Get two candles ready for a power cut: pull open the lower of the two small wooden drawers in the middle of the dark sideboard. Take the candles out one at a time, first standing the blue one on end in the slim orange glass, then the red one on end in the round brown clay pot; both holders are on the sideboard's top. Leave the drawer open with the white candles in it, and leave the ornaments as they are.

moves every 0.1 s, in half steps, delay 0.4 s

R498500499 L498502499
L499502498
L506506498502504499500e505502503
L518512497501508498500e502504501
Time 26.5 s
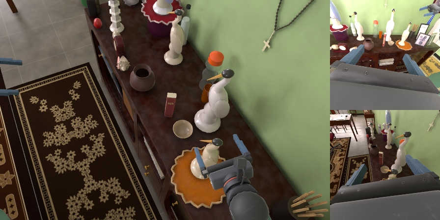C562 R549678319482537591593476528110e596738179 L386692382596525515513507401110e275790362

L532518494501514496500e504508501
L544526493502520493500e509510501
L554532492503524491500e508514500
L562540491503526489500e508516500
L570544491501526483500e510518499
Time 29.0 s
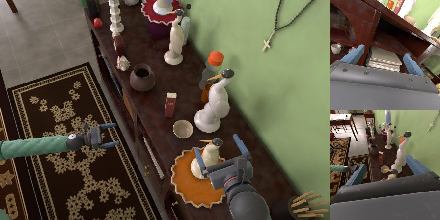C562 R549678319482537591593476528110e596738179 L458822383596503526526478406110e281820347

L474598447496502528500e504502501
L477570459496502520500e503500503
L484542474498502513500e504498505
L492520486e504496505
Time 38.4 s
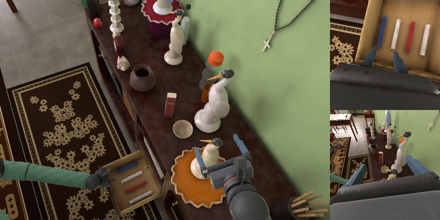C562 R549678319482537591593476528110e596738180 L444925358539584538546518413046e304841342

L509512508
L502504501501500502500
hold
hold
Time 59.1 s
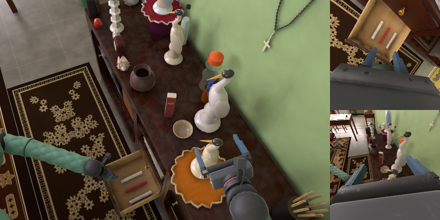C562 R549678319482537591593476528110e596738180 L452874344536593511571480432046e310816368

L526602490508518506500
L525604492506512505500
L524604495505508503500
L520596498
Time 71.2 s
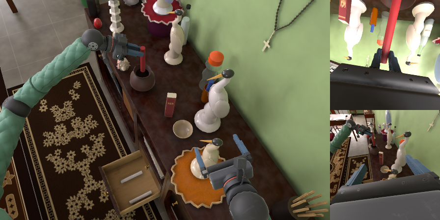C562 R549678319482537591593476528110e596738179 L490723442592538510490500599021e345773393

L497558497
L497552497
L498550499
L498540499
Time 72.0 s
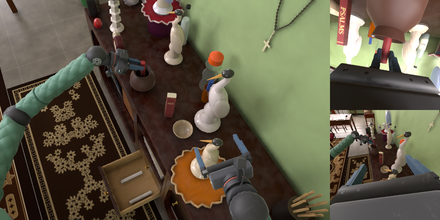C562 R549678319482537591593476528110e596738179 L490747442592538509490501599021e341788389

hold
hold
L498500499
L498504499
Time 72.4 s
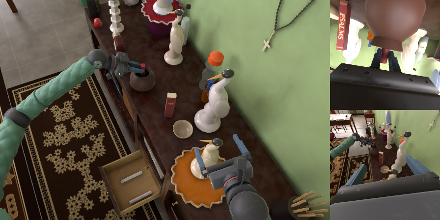C562 R549678319482537591593476528110e596738179 L490752442592538509490501599021e340791388

L498508499
L498508499
L498508499
L498508499
L498508499
L498508499
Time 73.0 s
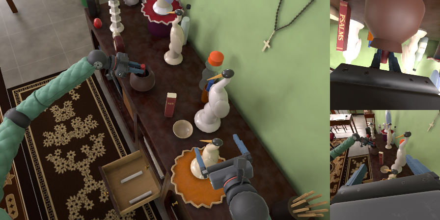C562 R549678319482537591593476528110e596738179 L490753442592538509490501599021e340791387

L498508499
L498500499
hold
hold
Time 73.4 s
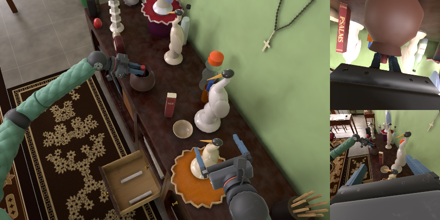C562 R549678319482537591593476528110e596738179 L490755442592538509490501599021e340793387

hold
hold
hold
L498500499500500500514
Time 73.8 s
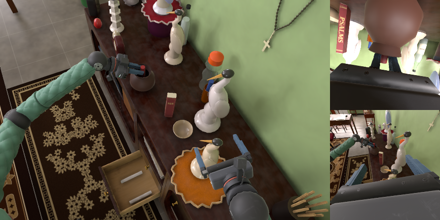C562 R549678319482537591593476528110e596738179 L490755442592538509490501599021e340793387

hold
hold
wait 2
L495494497
L491486497500500500507
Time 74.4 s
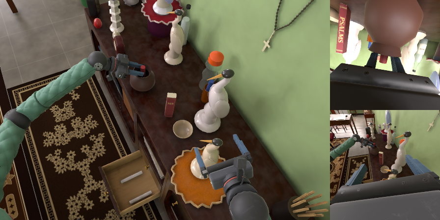C562 R549678319482537591593476528110e596738179 L490755442592538509490501599035e340793387

L482474497
L472466496501500502514
L456458494499500504500
L439454493500500506508
L424456492499500511500
L413458489498500515507
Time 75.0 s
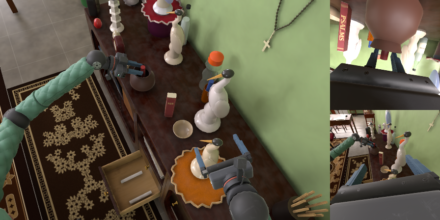C562 R549678319482537591593476528110e596738179 L488752442592538509490501599041e338791387

L405460489499500517500
L405462489499500517505
L415468490498502515500e451460498
L433476491500502513500e460464498
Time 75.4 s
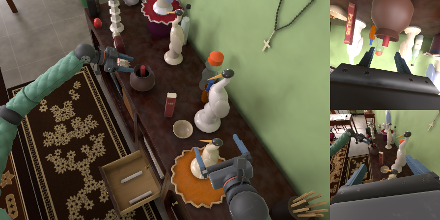C562 R549678319482537591593476528110e596738179 L476742440590543509489500599057e330785388

L453484496500500508500
L470492497499500504500
L486496496
L495498497
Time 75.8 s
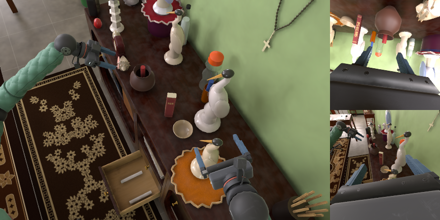C562 R549678319482537591593476528110e596738179 L457734438584553509489500599069e317776388

hold
hold
L498502499
hold
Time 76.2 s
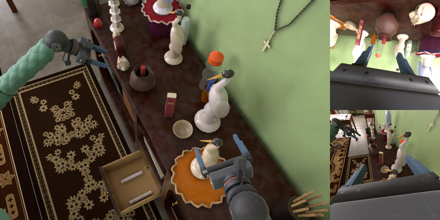C562 R549678319482537591593476528110e596738179 L450731437582557509489500599069e312772387

L498500499
hold
hold
hold
hold
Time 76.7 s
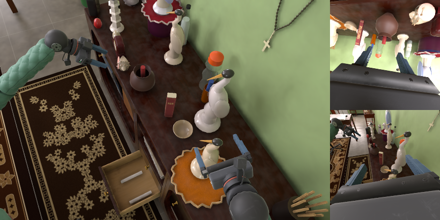C562 R549678319482537591593476528110e596738179 L450731437582557509490500599069e312772387

hold
hold
hold
hold
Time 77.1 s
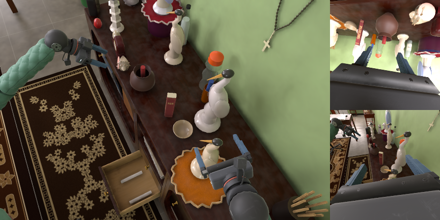C562 R549678319482537591593476528110e596738179 L450731437582557509490500599069e312772387

hold
hold
hold
hold
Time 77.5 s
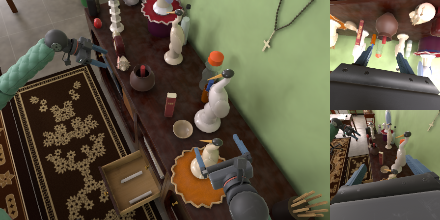C562 R549678319482537591593476528110e596738179 L450731437582557509490500599069e312772387

done
